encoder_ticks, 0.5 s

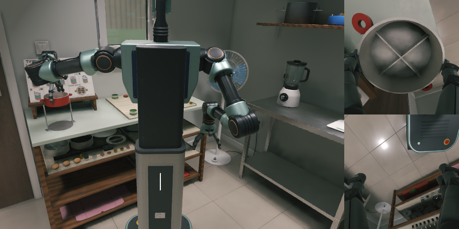R joints -50 17 139 11 -87 -77, 160 -267 794, 0 0 -100, 0 100 0, 126, tips 0 -75 146, 12 74 147, -12 74 147. L joints 8 75 81 75 -96 -10, 419 624 1005, 0 -1 -100, -100 2 0, 126, tips 0 76 144, 12 -77 144, -12 -77 144. Torso joints 741. Base. Camera -993 22 1465, 92 -7 -38, -6 -100 3
1474,2246,3629,2174,1054,1173,126,0,-75,146,12,74,147,-12,74,147,2143,2906,2971,2897,957,1935,126,0,76,144,12,-77,144,-12,-77,144,741,0,0,2048

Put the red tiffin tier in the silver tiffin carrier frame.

1474,2247,3629,2174,1055,1173,126,0,-75,146,12,74,147,-12,74,147,2194,2861,2944,2836,925,1988,122,0,65,148,12,-67,148,-12,-67,148,742,0,0,2048
